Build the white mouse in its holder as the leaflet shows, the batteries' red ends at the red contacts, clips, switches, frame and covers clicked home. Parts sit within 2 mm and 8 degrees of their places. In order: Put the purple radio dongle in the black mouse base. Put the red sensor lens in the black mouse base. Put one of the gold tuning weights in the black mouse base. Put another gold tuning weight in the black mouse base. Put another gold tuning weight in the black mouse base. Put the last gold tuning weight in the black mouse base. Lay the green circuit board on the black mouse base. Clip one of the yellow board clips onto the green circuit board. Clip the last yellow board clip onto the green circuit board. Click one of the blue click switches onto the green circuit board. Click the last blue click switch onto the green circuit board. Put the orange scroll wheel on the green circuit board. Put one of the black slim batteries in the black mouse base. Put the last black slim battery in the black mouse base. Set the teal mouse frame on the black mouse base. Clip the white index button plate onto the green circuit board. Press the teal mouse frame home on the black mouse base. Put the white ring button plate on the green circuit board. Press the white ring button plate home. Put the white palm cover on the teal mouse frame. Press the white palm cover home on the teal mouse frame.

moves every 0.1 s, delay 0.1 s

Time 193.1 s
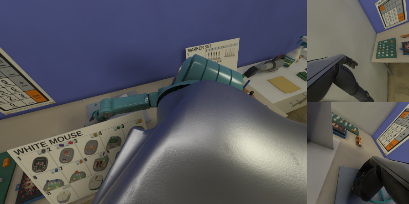C551 R423660323499599488401500511002t517534606i518557609m507543574e519599336 L377556156500600500594500465096t515512623i521394624m504394625e444551110 E431551

Rt501502499i501497498m500500497
hold
Rt500504498i500496498m500500497
Rt500505498i500495498m500500497
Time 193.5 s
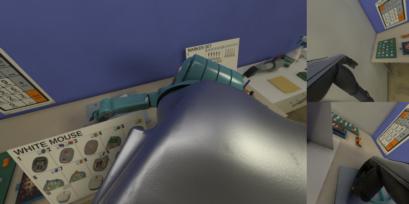C551 R423660323499599488401500511002t518534606i519557608m507544572e519599336 L377556156500600500594500465096t515512623i521394624m504394625e444551110 E431551

Ri501494497m500500497
Rt500506497m500500497
hold
R500496500t500504498i500495498m500500497
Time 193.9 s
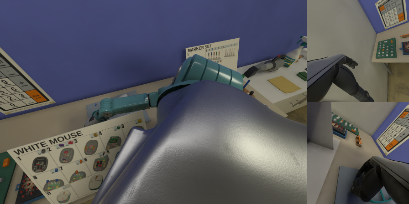C551 R423660323499599488401500511002t518534606i519557608m507544568e519599336 L377556156500600500594500465096t515512623i521394624m504394625e444551110 E431551

R500487500t500502499i500497499m500500497
R501481501m500501498
R504479504500501500500m500501500
R513482511500502500500
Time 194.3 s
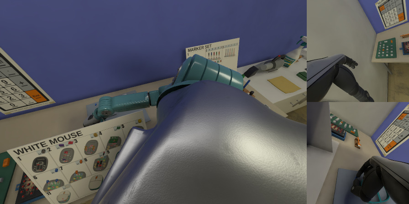C551 R423655323499599488401500511002t517534607i518557608m507544565e519598337 L377556156500600500594500465096t515512623i521394624m504394625e444551110 E431551

R525488521500504500500
R536492530499505500500m500500501
R544492537499506500500
R549493540500508500500t501503498i501496498
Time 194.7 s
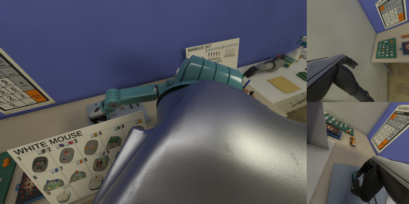C551 R433649331498599488401500516002t517534607i518557608m507545566e530592343 L377556156500600500594500465096t515512623i521394624m504394625e444551110 E431551

R552494539500509500500m500500499
R551495532499510500500t500504498i501495498m500500498e538453515
R546496522499511500500t500505497i501495497e532458509
R543498514500511499500i501494497m500500498e529469501
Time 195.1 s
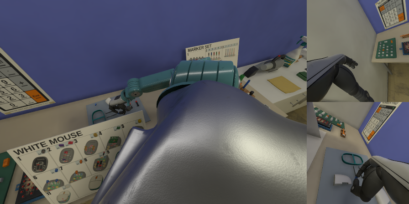C551 R454646347496599487404499529002t518534606i519557608m507545565e548574351 L377556156500600500594500465096t515512623i521394624m504394625e444551110 E431551

R545500508500513499500t500506497e538487485
R552502503499516499500e548502467
R559503499500519499500e555509451
R563504493500522499500e557511436
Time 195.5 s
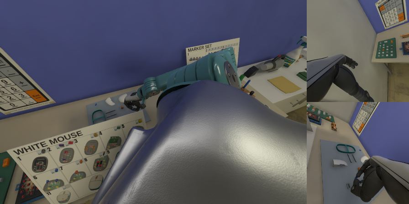C551 R474645351493599487412500547002t517534606i519557609m507545564e565566345 L377556156500600500594500465096t515512623i521394624m504394625e444551110 E431551

R565506487500524499500e552510424
R565507481500525499500e544506416
R562508478500525500500e533502413
R559507478500524500500e519503407
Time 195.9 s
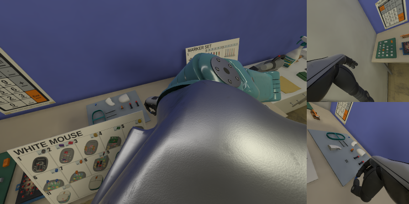C551 R501647347489599490432500574002t517534606i519557609m507545563e586570315 L377557156500600500594500465096t515512623i521394624m504394625e443551110 E431551

R555507479500523499500e505506400
R548508481500520499500e491507411
R539510484500516500500e485505432
R523515491500509500500t501505497i501495497m500501499e487507463
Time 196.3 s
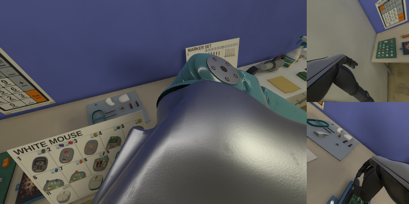C551 R524650339486599494461500592002t517534606i519557609m507545563e590571276 L377556156500600500594500465096t515512623i521394624m504394625e443551110 E431551

R509517497500504500500t501503498i501496498
R501511500i500497498m500500501
Rt500502498m500499503
hold
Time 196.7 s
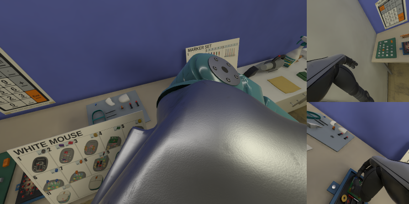C551 R530655336485599496469500595002t518534606i519557609m507545563e586574266 L377556156500600500594500465096t515512623i521394624m504394625e443551110 E431551

Rm500499502
hold
hold
hold
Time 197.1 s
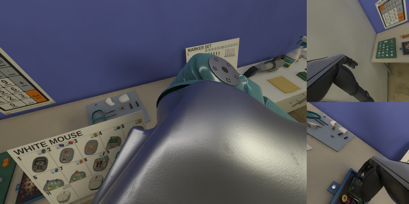C551 R530656336486599496469500595002t518534606i518557608m507544566e586574266 L377556156500600500594500465096t515512623i521394624m504394625e443551110 E431551

R501501499
R502502499501499500500
R501503500
R500503500
R500502500
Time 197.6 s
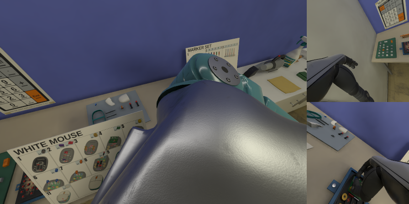C551 R531656336486599496468499595002t518534606i518557608m507544566e586574266 L377557156500600500594500465096t515512623i521394624m504394625e443551110 E431551

R500502500
hold
hold
Rt500502499i501496498
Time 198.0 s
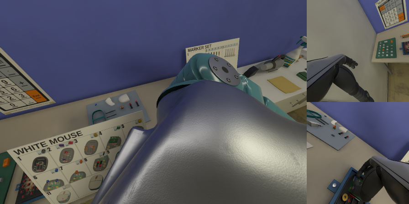C551 R530657336486599496468499595002t518534606i518557608m507544566e586575266 L377557156500600500594500465096t515512623i521394624m504394625e443551110 E431551

hold
hold
R500502500499500499500t500504498i501495498
R500504500498500499500m500501499
